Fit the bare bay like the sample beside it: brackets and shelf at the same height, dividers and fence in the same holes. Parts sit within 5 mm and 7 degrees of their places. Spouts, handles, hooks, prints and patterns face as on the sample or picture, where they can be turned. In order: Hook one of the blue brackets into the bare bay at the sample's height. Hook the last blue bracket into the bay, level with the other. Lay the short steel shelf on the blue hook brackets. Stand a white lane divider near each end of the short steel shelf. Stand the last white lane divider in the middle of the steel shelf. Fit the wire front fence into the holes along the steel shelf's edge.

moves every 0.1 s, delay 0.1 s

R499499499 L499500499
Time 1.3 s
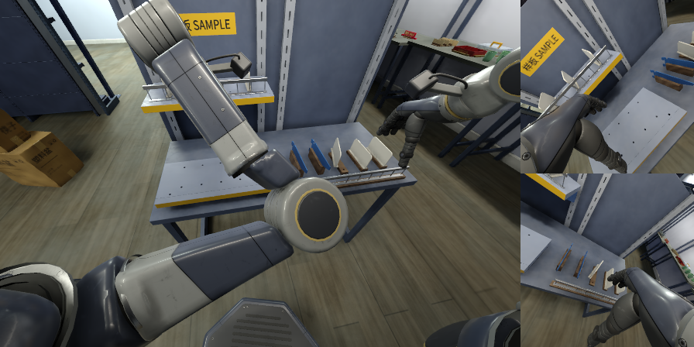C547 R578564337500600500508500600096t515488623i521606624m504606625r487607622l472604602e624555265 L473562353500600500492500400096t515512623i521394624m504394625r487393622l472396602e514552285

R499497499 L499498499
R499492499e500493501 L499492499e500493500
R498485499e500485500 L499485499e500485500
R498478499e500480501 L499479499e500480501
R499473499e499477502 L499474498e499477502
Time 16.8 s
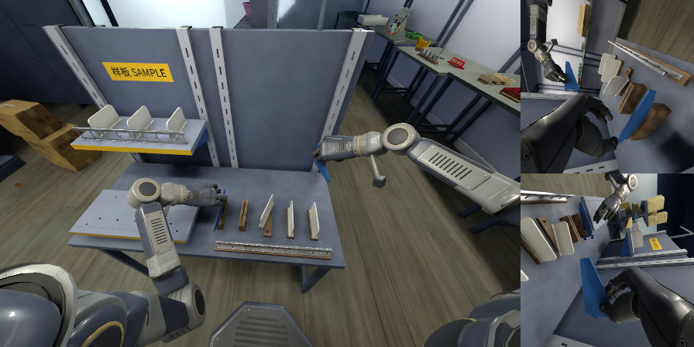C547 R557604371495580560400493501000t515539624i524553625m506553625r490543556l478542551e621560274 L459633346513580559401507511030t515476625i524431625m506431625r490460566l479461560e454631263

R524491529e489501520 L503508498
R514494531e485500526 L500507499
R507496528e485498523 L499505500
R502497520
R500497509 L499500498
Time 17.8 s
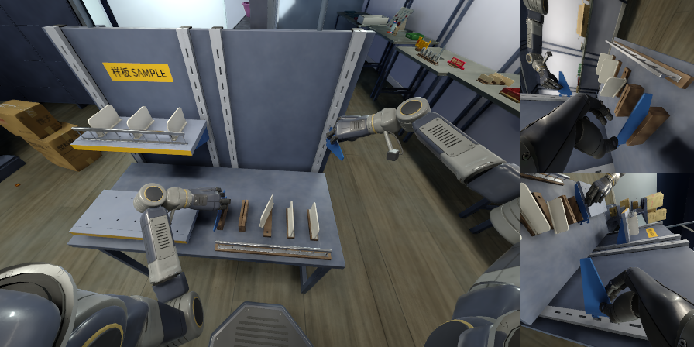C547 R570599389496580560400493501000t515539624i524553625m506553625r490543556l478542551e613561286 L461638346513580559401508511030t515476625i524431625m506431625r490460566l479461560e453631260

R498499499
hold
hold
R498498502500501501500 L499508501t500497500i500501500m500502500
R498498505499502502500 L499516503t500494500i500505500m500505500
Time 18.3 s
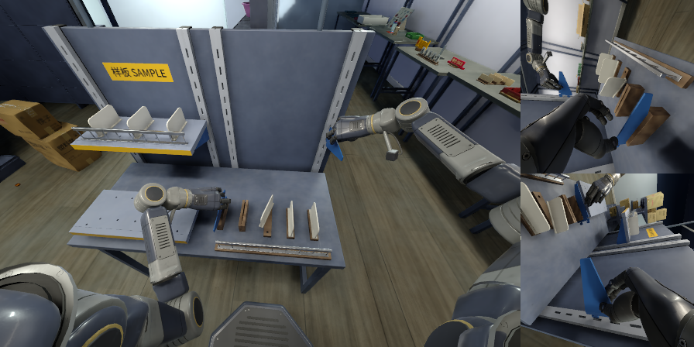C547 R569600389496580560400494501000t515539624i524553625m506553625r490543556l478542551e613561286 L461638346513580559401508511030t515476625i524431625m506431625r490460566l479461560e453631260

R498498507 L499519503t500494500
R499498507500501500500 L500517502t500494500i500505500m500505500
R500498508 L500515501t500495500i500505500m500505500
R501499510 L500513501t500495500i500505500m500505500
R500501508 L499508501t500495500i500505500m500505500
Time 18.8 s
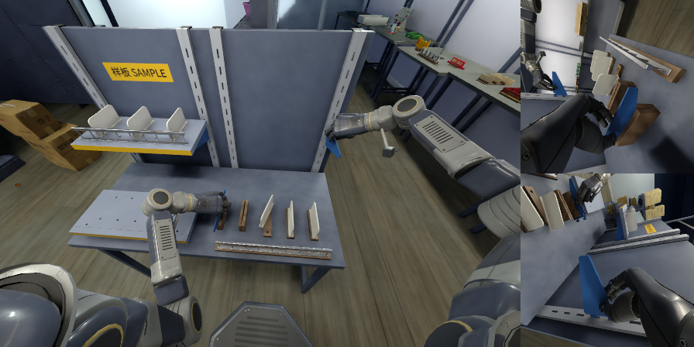C547 R569600394496580560400492504000t516539624i524553626m506553625r490543556l478542551e609562291 L461648348513580559401508511014t515467625i524438625m506439625r490460566l479461560e453632257

R499504504 Lt500495500i500505500m501505500
R499507500 Lt500495500i500505500m501505500
R499508497 Lt500495500i500505500m500505500
R499504497 Lt500495500i500506500m500505500
L500499499t500497499i500501500m500502499
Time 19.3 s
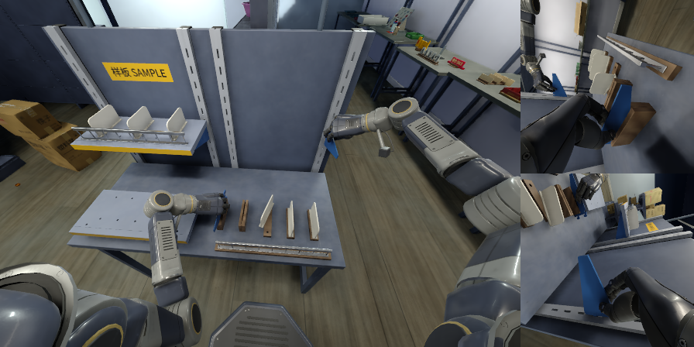C547 R569603396496580560400492504000t515539624i524553625m506553625r490543556l478542551e608564292 L461649348513580559401508511001t515462625i524446626m507446626r490460566l479461560e453632257

Lt501493497i499502499m500503498r500500498l500500499
Lt501488495i499503498m499504497r500500497l501500497
Lt501489496i499504498
Lt501489496i499505498m499506497r500500497l501499497
Lr500500497
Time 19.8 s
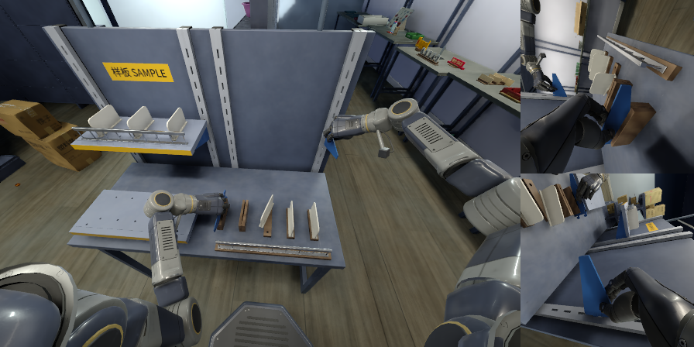C547 R569603396496580560400492504000t515539624i524553625m506553625r490543556l478542551e608564292 L461649348513580559401508511000t515460624i524446625m506446625r490460564l479461557e453632257

Lr500500497l500500498
R500502498t501508498i499496499m500497499 L500497499r500500497l500500498
R500501498t500503499i500499499m500499499 L500486499
Rt500499500i500501500m500501500 L500473500r500499497l500499498
Rt500498500i500502500m500502500 L500467500
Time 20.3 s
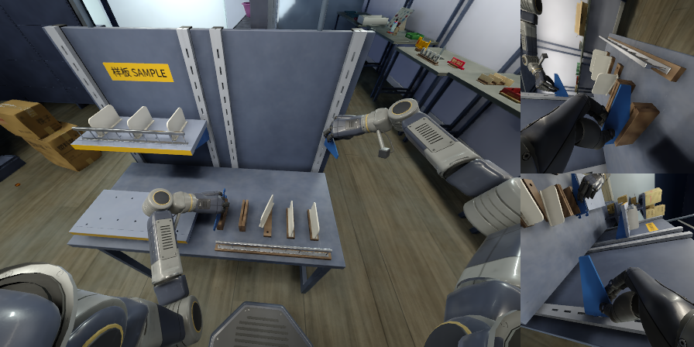C547 R570603396496580560400492504000t515539625i524553625m507554625r490543556l478542551e609564292 L461645348513580559401508511000t515460624i524447625m506446625r490460559l479460554e453631258

Rt500497500i500503500m500503500 L500464500
Rt501496500i500504500m500504500 L500462507t501489497r499499499l500499498
R499497498t500489500i500513500m500512500r500500503l501498503 L500462516
R499490491t500486500i500516500m500516500r500499504l501497504e505494496 L501464526
R499483484r500498507l500499504e511488489 L502465533r500499499
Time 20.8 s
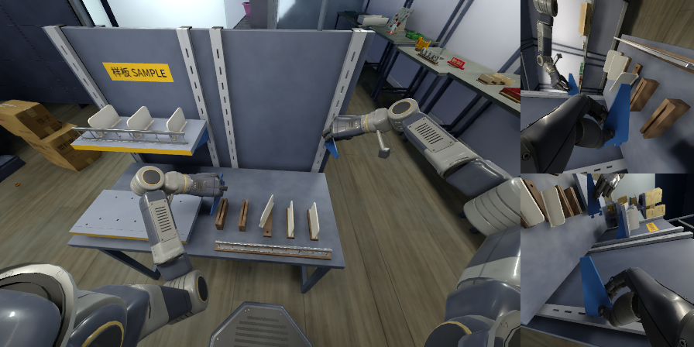C547 R569603395496580560400492504017t515530625i524563626m507563625r490542557l478541552e608564291 L461626353513580559401508511000t515460625i524446625m506447625r490459557l478458551e454629271

R498479480r500499504l500499502e513487485 L502464535
R498479479r500500504l500500502e512489485 L502465535501500499500
R498481482t500499500r500500502 L503467535
R498485486i499500500r500500502l500500502 L502469536
R498491492r500500502 L502473536
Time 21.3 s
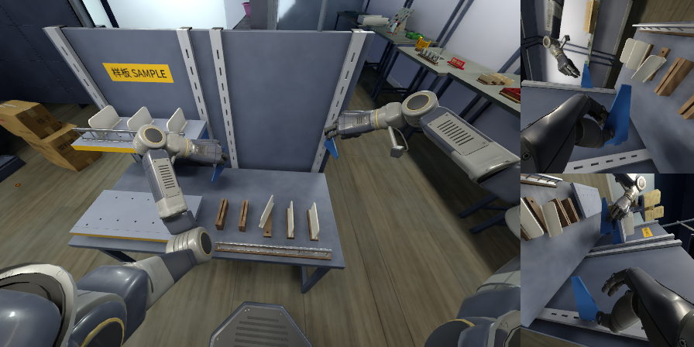C547 R569593386496580560400492504035t515522624i524572625m507573625r490541564l478540556e615558283 L463608373514579559401508512000t515460625i524446625m506447625r490458556l478458551e455616295

R499496496l500500502 L502479535e500472527
Rr500499501 L502486533
Rr500499501l501500501 L502492530
Rl501500501 L501496525
L501498519
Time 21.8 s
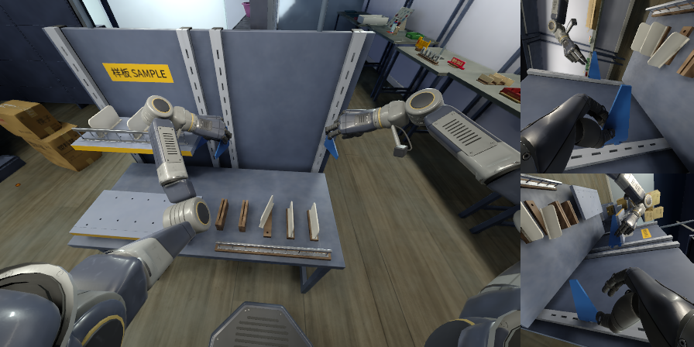C547 R569592384496580560400492504036t515522624i523572625m507573625r490540566l479540559e616557281 L464600393514580559401508512000t515460625i524446625m506447625r490458556l478458551e453600310

Rl500499501 L500499510
L500499502
hold
hold
hold
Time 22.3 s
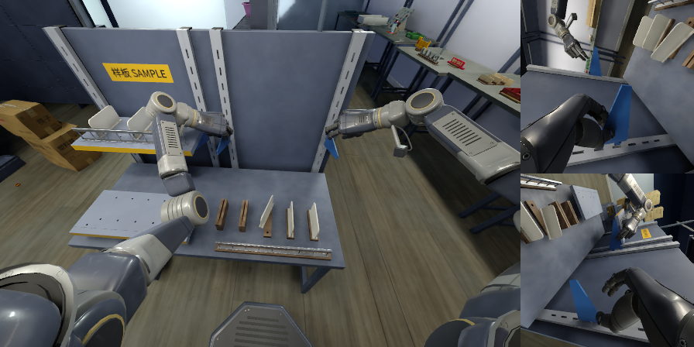C547 R569592384496580560400492504036t515522624i523572625m507573625r490540566l478539560e616557282 L465600396514579559401508512000t515460625i524446625m506447625r490458556l478458551e452598311

hold
L499499498
L498499498t500489496m500505498r500499499
hold
hold
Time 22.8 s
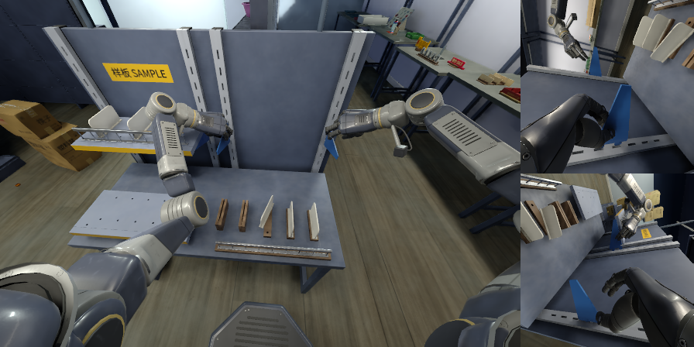C547 R569592384496580560400492504036t515522624i523572625m507573625r490540566l478539560e616557282 L464600396514579559401508512000t515460625i524446625m506446626r490457556l478458551e452598311

hold
L500499502499500501500
L500499505499501503500
L500499506
L500499506500500501500
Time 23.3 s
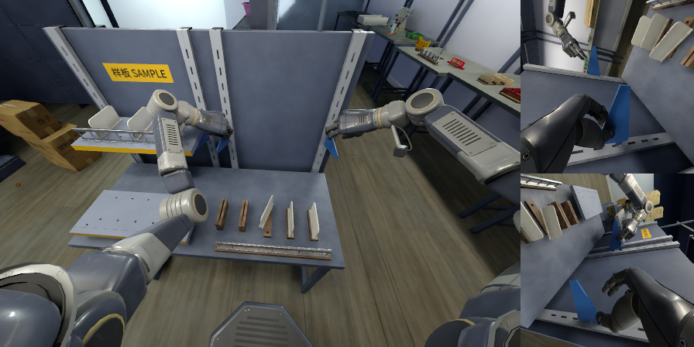C547 R569592384496580560400492504036t515522624i523572625m507573625r490540566l478539560e616557282 L464600398512580559401506513000t515460625i524446625m507446626r490457556l478458551e452597312

L500498509
L500498510
L500502507
L500504504
L500507500
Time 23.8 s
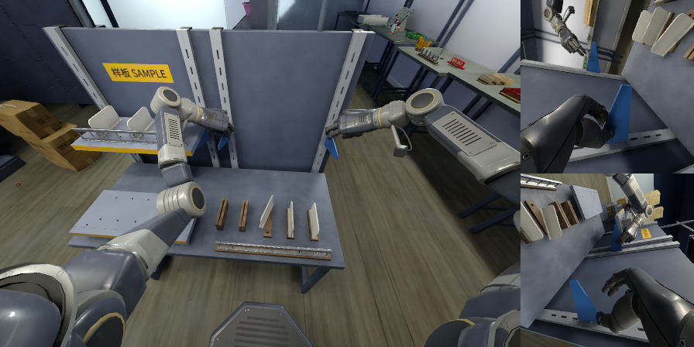C547 R569592384496580560400492504036t515522624i523572625m507573625r490540566l478539560e616557282 L465601403512580558401506512000t515460624i524446625m507446626r490457556l478458551e451593314

R500499499 L499509499
L499507500
hold
hold
R493499489 Lt500495498i499503499m500503498
R488497477 Lt501500500i500500501m500501500
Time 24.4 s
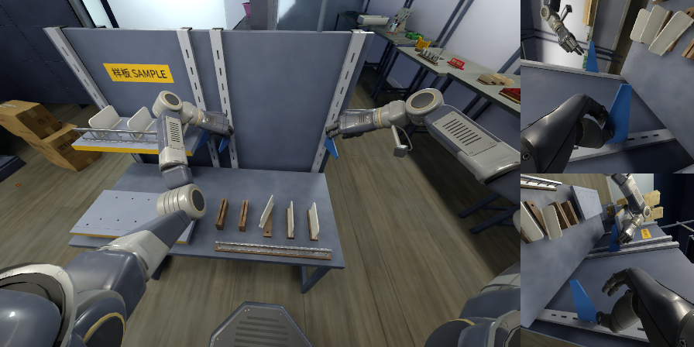C547 R569592385496580560400492504036t515522624i523572625m507573625r490540566l478539560e616557282 L465603403512580559401506512000t515460624i524446625m507446626r490457556l478458551e451594314

R484496468499499499500e511491480 Lt500501500i500498500m500498500
R481496464e511487478 Lt500503500i500497499m500497500
R479496462499499499500e510488478 Lt499504500i500495500m500496500
R479496461500498499500e508490480 L500497498t500508500i500492500m500492500r500501502l500501501
R480500461501495497500e507492481 L500487493t500515500i500486500m500485500r500502506l501503503
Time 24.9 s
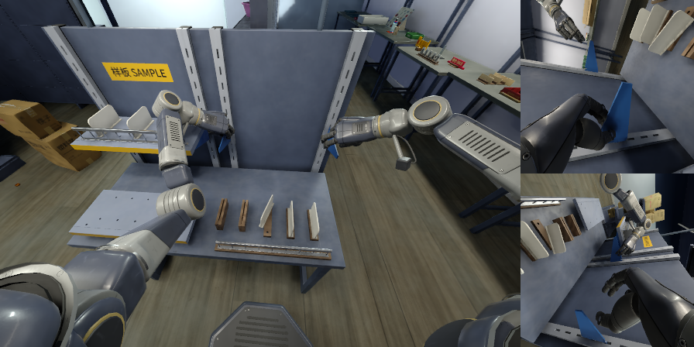C547 R559589366496581559400494502036t515522624i523572625m507573625r490540566l478539560e623551268 L465603403512580558401506512007t515464625i524442626m507442626r490457556l478458551e451594314

R481503465503492495500e504493487 L499477487t500514500i500487500m500486500r500502506l501502505
R485506474504490493500e502498494 L499472479r500503504
R489509483505490492500 L499474472i500497500m499497500r500500504l500500502
R491510489506489492500 L500482461499500499500t500501500r500499503l500500502
R493510491506489491500 L502490450r500499503
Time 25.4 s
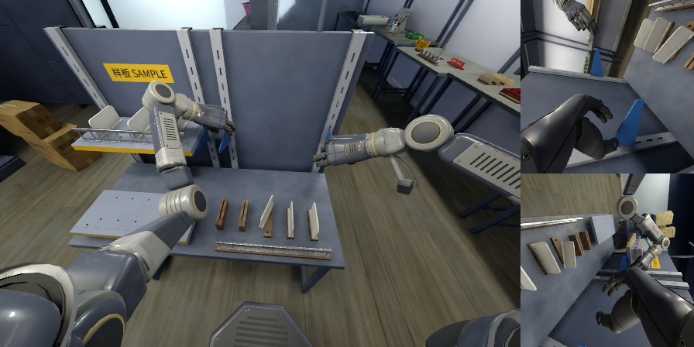C547 R551592352496577563401504488036t515522624i523572625m507573625r490540566l478539560e625549264 L465593395512580559401505512036t515479625i524428626m507427626r490461562l479461556e452595314

R493510491506489491500 L502494444r500500502l500500502
R493510491506489492500 L502497444499501500500l500500502e496525481
R493510491506490492500 L504501447501505502500e478527478
R493509492506490492500 L505506453504509505500e467525476
R493509492506489492500 L506511466506512507500l501500501e470519479
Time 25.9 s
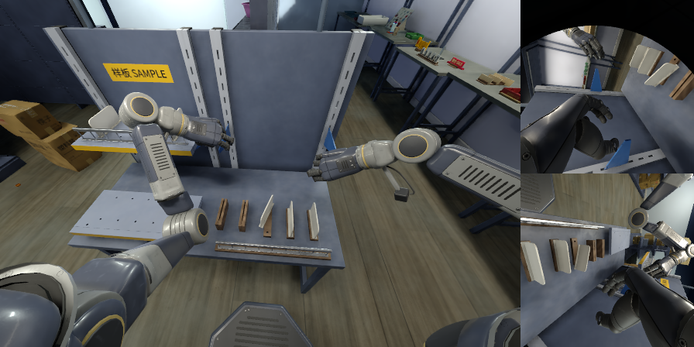C547 R547599348494569572408524469036t515522624i523572625m507573625r490540566l478539560e624551265 L467590364512579560401503517036t515479625i524428626m506427626r490460566l478461559e447612300

R493510492506489491500 L507513479508514508500e476513483
R494511492506490491500 L507514486509514509500e479509486
R494510492506490492500 L506514488509514509500e480507487
R494510492506489492500 L505513488509514509500e480506487
R494509491506489492500 L505513489509514509500e481504487
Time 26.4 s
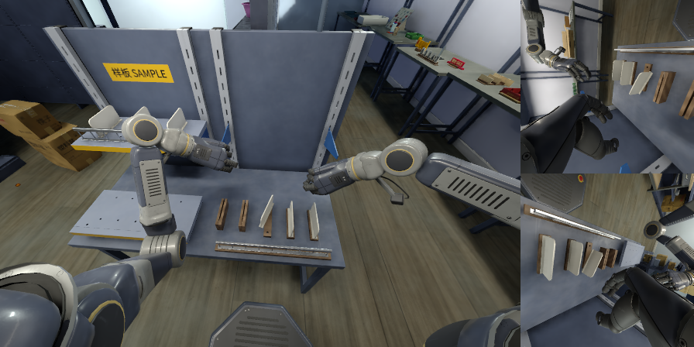C547 R544604344489562578421542455036t515522624i523572625m507573625r490540566l478539560e624551266 L471597354516571569410482539036t515479625i524428626m506427626r490460566l479461560e435617292

R494510491506490492500 L505513489509514509500e481503487
R493510492506490491500 L506513488510514509500e481503488
R494510492506489491500e497495507 L506513488510514509500e482502488
R494510492506489492500e497496505 L505513489509514509500e488502489
R494510492506490492500 L505513489509514509500e495504489
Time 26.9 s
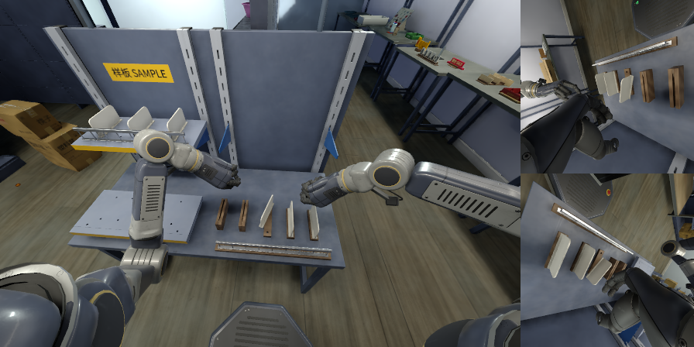C547 R541609341483556581438558447036t515522624i523572625m507573625r490540566l478539560e623549268 L474603349522562575426460554036t515479625i524428626m506427626r490460566l479461560e427618286

R494510492506490492500 L506513488509514509500
R495510492506489492500 L505513489509513509500
R494510492506489492500 L505513489509513509500
R494509492507489491500 L505513489509514509500
R494509492506490491500 L505513489510514510500
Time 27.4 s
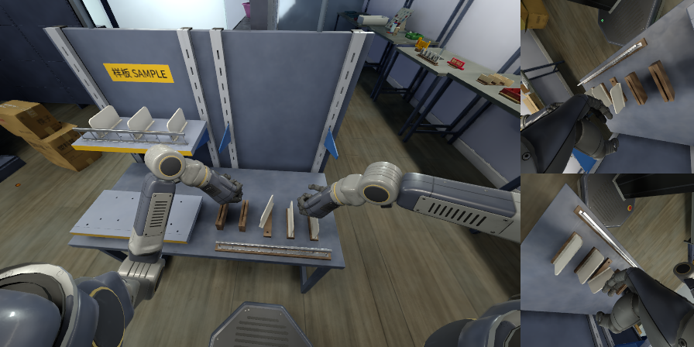C547 R538615337474549583459572444036t515522624i523572625m507573625r490540566l478539560e622548271 L477611344532553578450439562036t515479625i524428626m506427626r490460566l479461560e426622279

R494510492506490492500 L505513489510513510500
R494510492506489492500 L506513489509513509500e492502489
R494510492506489492500e494497511 L506512490509514509500e484498490
R494510493506490491500 L505512490509514509500e482496490
R494509493506490491500 L505513489509514509500e482495491
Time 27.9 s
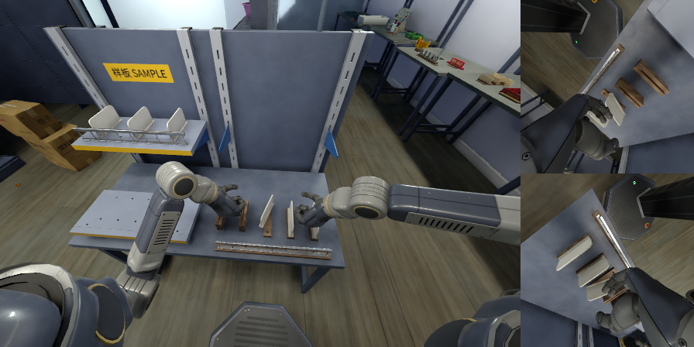C547 R534621333463543582485585449036t515522624i523572625m507573625r490540566l478539560e618547278 L482618338545545577482420557036t515479625i524428626m506427626r490460566l479461560e422624271

R494509492506490492500 L505513489509513509500e479494493
R495510492506490492500 L505512490509513509500e477490496
R495509493505490493500 L505512490509513509500e475486499
R496506495504493494500 L504510491508511508500e476485502
R497504496503495496500 L503507493505508505500e481486505
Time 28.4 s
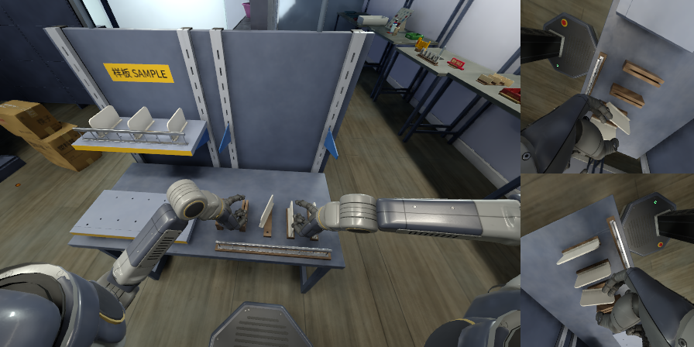C547 R531626329454541579507590457036t515522624i523572625m507573625r490540566l478539560e616549282 L485625333556541572510410543036t515479625i524428626m506427626r490460566l479461560e410618268

R498502497 L501503496502504503500e489491504
L500501498e496496502
Le499500501
hold
hold
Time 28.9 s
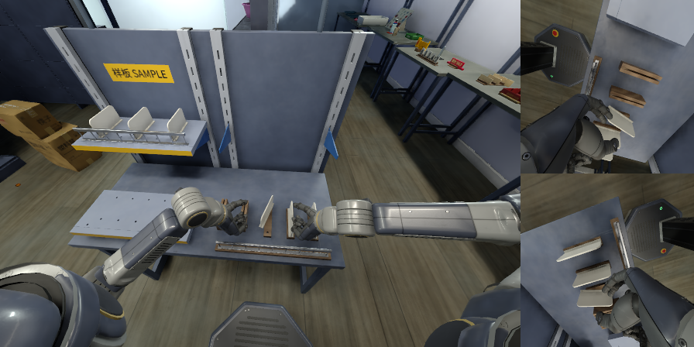C547 R530627329453540578511591459036t515522624i523572625m507573625r490540566l478539560e616550283 L486627332558541571516409540036t515479625i524428626m506427626r490460566l479461560e407616269

B499504500
B497511500
B496520500
B494528500
B492535501
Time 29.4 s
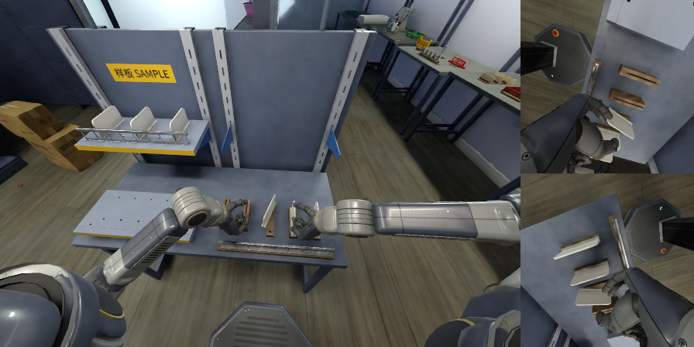C547 R530627328453540578510591459036t515522624i523572625m507573625r490540566l478539560e612549283 L485627332558541571516410540036t515479625i524428626m506427626r490460566l479461560e404616269

B490541501
B489547501
B488553500
B487558500
B486561501
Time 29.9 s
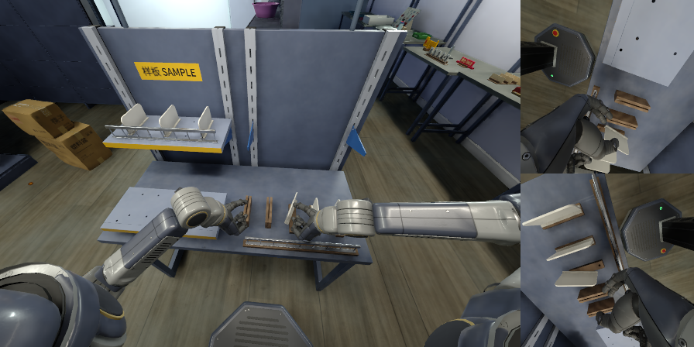C547 R530627328453540578510591459036t515522624i523572625m507573625r490540566l478539560e611550282 L485627332558541571516410540036t515479625i524428626m506427626r490460566l479461560e403616269

B485564501
B484566501
B484568501
B484568501
B485567501
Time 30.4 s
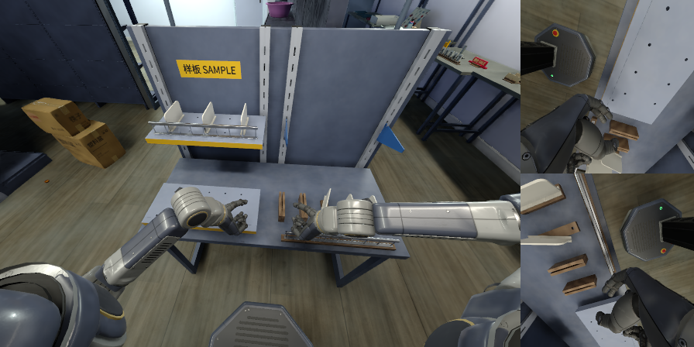C547 R530627329453540578510591459036t515522624i523572625m507573625r490540566l478539560e615549283 L486627332558541571515409540036t515479625i524428626m506427626r490460566l479461560e407616269

B485565501
B486563501
B486559500
B487555500
B488550501
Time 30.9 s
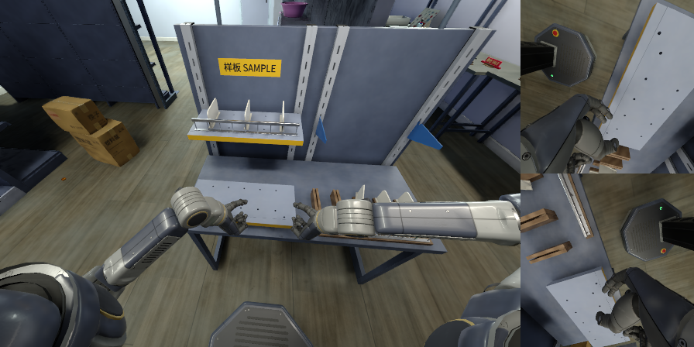C547 R530627329453541578511591459036t515522624i523572625m507573625r490540566l478539560e613550282 L486627332558541571515409540036t515479625i524428626m506427626r490460566l479461560e405616269

B490544501
B492537501
B493530500
B495523500
L502499499 B496515500
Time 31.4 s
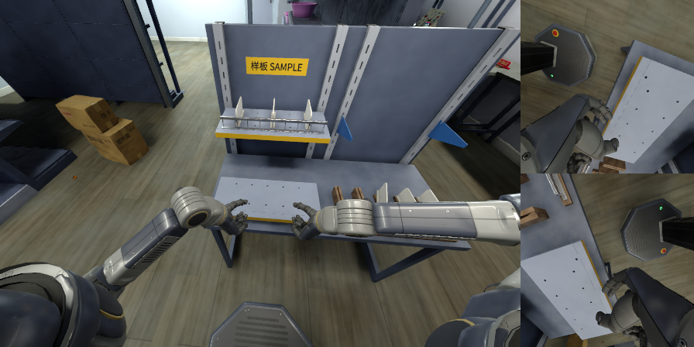C547 R531627329453541578511591459036t515522624i523572625m507573625r490540566l478539560e617550283 L486627332558541571515409540036t515479625i524428626m506427626r490460566l479461560e408616270

B498507500
hold
hold
hold
hold
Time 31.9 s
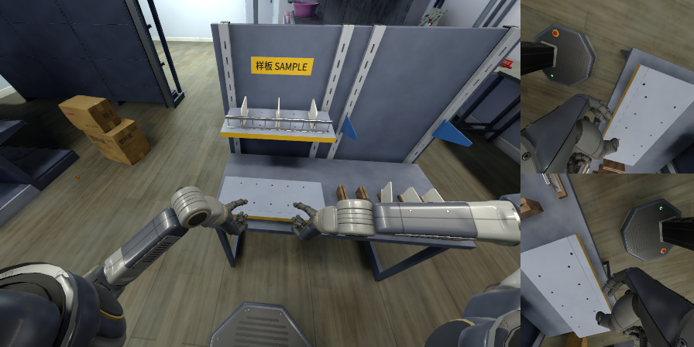C547 R530627329453541578510591459036t515522624i523572625m507573625r490540566l478539560e616549283 L486627332558541571516410540036t515479625i524428626m506427626r490460566l479461560e407616270

hold
R500512499 L500512499e491494499
R502526499 L502526500e482487499
R502536499500501500500 L502536500500501500500e478481501
R503541499 L502541499e479479506
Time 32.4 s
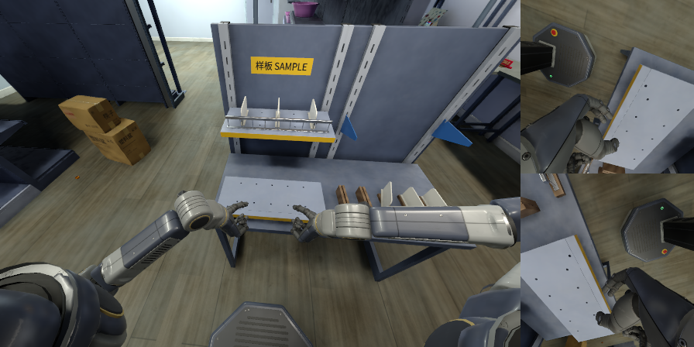C547 R531634329453540578510591460036t515522624i523572625m507573625r490540566l478539560e616559283 L486634332558541571515409539036t515479625i524428626m506427626r490460566l479461560e401611270

R503542499 L501543499e486484506
R502539498 L501540499e496496500
R501530498 L501530499e502503496
R501520499 L501519499500501500500e503504497
R501510499500501500500 L500509499
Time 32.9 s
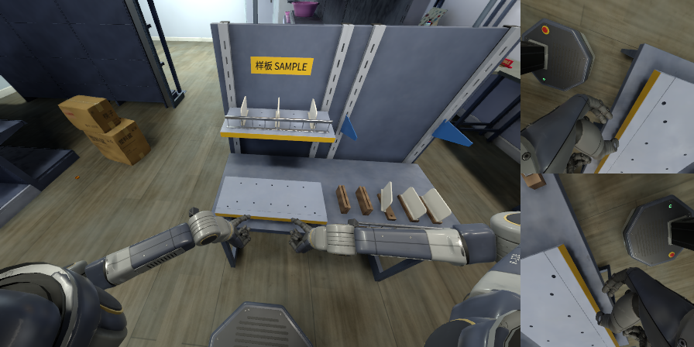C547 R532654328453540579510591460036t515522624i523572625m507573625r490540566l478539560e615574281 L487655332559541570516409539036t515479625i524428626m506427626r490460566l479461560e398608269

hold
hold
hold
hold
hold
R501499500 L501499500
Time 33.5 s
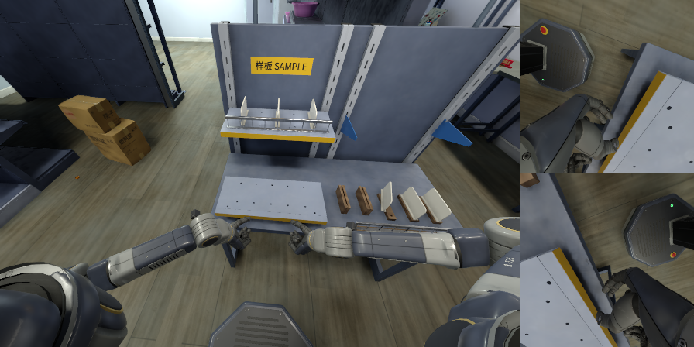C547 R532656328454540579510591459036t515522624i523572625m507573625r490540566l478539560e615575281 L487656332559541570516409539036t515479625i524428626m506427626r490460566l479461560e398608269

hold
hold
hold
R500499512 L500500512e499491518
R500499524 L500499524e500486529
R500500530501499500500 L500499530501500500500
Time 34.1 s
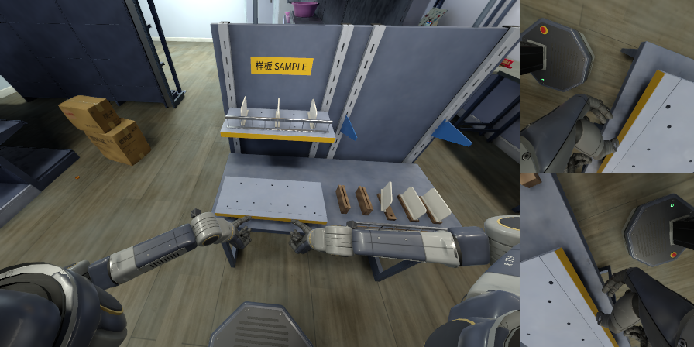C547 R532655333454540579510591460036t515522624i523572625m507573625r490540566l478539560e613572285 L488656336559541570516409539036t515479625i524428626m506427626r490460566l479461560e398605276

R501499528503500500500 L501500528504500500500e504491520
R501499520509500499500 L501500520509500499500e500492511
R501500512514500499500 L500499513513500499500e499501497
R501499507513500499500 L500499507513500499500e501508489
R501499504509500499500 L501499504510500499500e502509489
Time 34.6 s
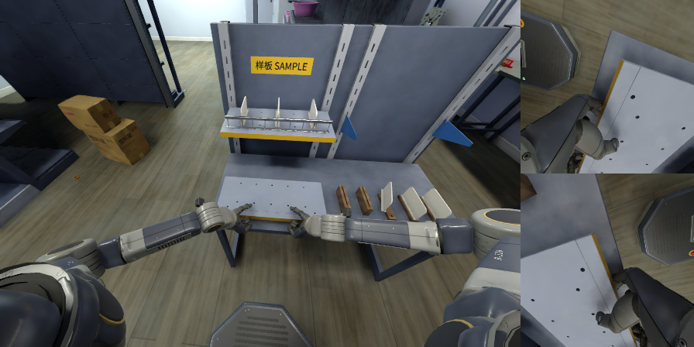C547 R533655344454529584511596473036t515522624i523572625m507573625r490540566l478539560e613580281 L488656348559530575515405526036t515479625i524428626m506427626r490460566l479461560e399604278

R500500503505500499500
hold
R500499500
Ri501500500
L500499499
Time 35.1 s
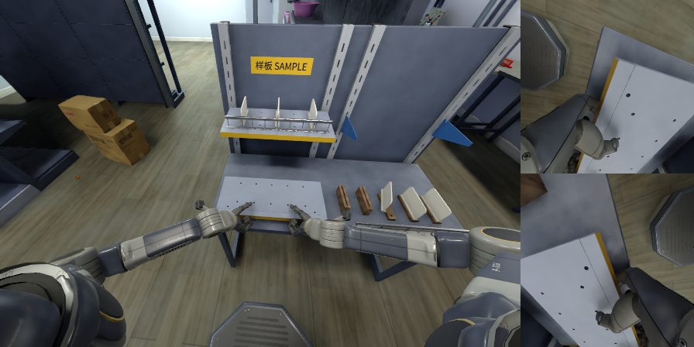C547 R533655346454524586512597479036t515522624i524573625m507573625r490540566l478539560e613583279 L488655349559525577515403520036t515479625i524428626m506427626r490460566l479461560e399605277

hold
Rt500505500m500495500 Lt500494500i500506500m500506500
R500498499 L500498500
Rt500505500i499500500m500495500 Li500503500m500506500
Rt500505500m500501500 L500498499t500495500i500498500m500506500
Rt500504500m500501500 Lt500495500m500506500
